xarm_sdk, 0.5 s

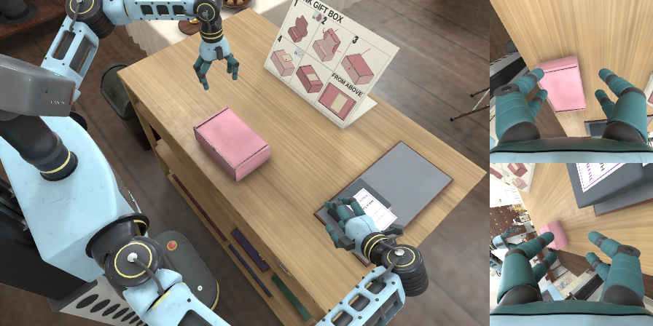R 495 -360 1005, 21 76 -62, -28 -56 -78, 48, tips 19 -32 131, 19 32 131, -19 32 131, -19 -32 131. L 522 172 1045, -3 -8 -100, 98 -19 -1, 77, tips 19 47 131, 19 -47 131, -19 -47 131, -19 47 132. Base. Camera 147 -464 1715, 32 43 -85, 79 -61 -1
right.set_servo_cartesian([494.9, -359.9, 1005.3, -128.4, 5.5, -19.8])
right.set_gripper_position(362)
right.move_thumb(18.5, -32.0, 130.8)
right.move_index(18.6, 31.8, 131.1)
right.move_middle(-18.6, 31.8, 131.1)
right.move_ring(-18.6, -31.6, 130.6)
left.set_servo_cartesian([521.9, 171.9, 1044.6, -179.4, 5.0, 79.2])
left.set_gripper_position(587)
left.move_thumb(19.0, 46.7, 131.0)
left.move_index(18.6, -46.7, 130.8)
left.move_middle(-18.6, -47.0, 131.4)
left.move_ring(-18.6, 47.2, 131.6)
base.move(0.0, 0.0, 0.0)

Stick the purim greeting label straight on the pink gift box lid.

right.set_servo_cartesian([507.6, -429.6, 1007.0, -120.6, 0.4, -9.9])
right.set_gripper_position(367)
right.move_thumb(18.5, -31.8, 130.8)
right.move_index(18.6, 32.5, 131.1)
right.move_middle(-18.6, 32.1, 131.2)
right.move_ring(-18.6, -31.2, 130.7)
left.set_servo_cartesian([521.7, 172.2, 1056.6, -179.7, 0.3, 80.9])
left.set_gripper_position(586)
left.move_thumb(19.0, 47.1, 130.9)
left.move_middle(-18.6, -46.9, 131.4)
left.move_ring(-18.6, 47.2, 131.7)
